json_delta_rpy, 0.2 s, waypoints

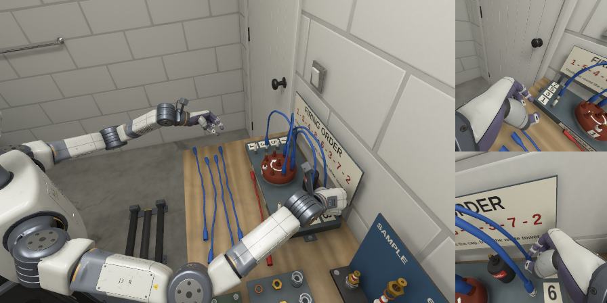R 768 -522 936, 54 50 -68, 68 -73 0, 1, tips 16 34 123, 16 57 125, 6 44 68, -9 40 60, -20 39 55. L 716 -55 983, 31 -70 -64, -92 -40 0, 14, tips 15 -26 124, 15 -67 126, 7 -43 74, -10 -40 66, -21 -39 60. Base. Camera 254 -715 1580, 45 60 -67, 74 -67 -10

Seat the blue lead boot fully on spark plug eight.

{"right": {"position": {"x": 0.1, "y": 0.1, "z": -23.9}, "rotation": {"roll": -0.1, "pitch": 2.1, "yaw": 0.0}, "grip": 0.00, "thumb": {"thumb_x": 4.6, "thumb_y": 35.1, "thumb_z": -17.6}, "index": {"index_x": 7.2, "index_y": -32.6, "index_z": -18.9}, "middle": {"middle_x": 0.0, "middle_y": 0.0, "middle_z": -2.2}, "ring": {"ring_x": -0.1, "ring_y": 0.1, "ring_z": -2.1}, "little": {"little_x": -0.1, "little_y": 0.0, "little_z": -1.2}}, "left": {"position": {"x": 1.7, "y": -1.1, "z": -1.6}, "rotation": {"roll": 0.1, "pitch": 0.1, "yaw": 0.0}, "grip": 0.14, "thumb": {"thumb_x": -0.1, "thumb_y": -0.1, "thumb_z": 0.0}, "index": {"index_x": 0.3, "index_y": 0.0, "index_z": -0.1}, "middle": {"middle_x": -0.2, "middle_y": -0.1, "middle_z": -0.1}, "ring": {"ring_x": -0.1, "ring_y": -0.2, "ring_z": -0.4}, "little": {"little_x": 0.7, "little_y": -0.2, "little_z": -0.8}}, "base": {"forward": 0.0, "left": -0.1, "turn_left": 0.0}}
